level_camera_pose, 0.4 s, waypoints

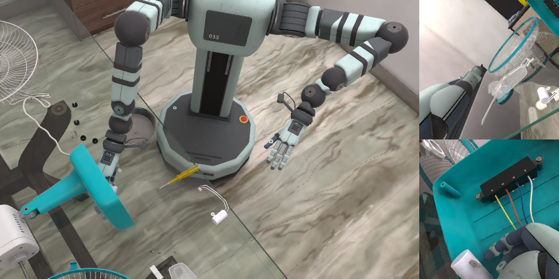R -202 1104 466, -10 95 -31, -30 -32 -90, 24, tips 12 14 105, 13 65 105, 6 37 63, -8 34 56. L 305 962 529, -19 92 -34, 45 39 80, 24, tips 47 -87 62, 23 -122 80, 4 -126 89, -15 -121 82. Camera 1133, 9 86 51, 99 -11 0
R450776367490595469470468410024t500500500i500500500m500500500r500500500 L576740382481592466545539580024t500500500i500500500m500500500r500500500

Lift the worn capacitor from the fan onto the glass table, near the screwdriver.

R449778366490595469470468410024t500501500 L576740382481592466545539580025t500500501m500497496
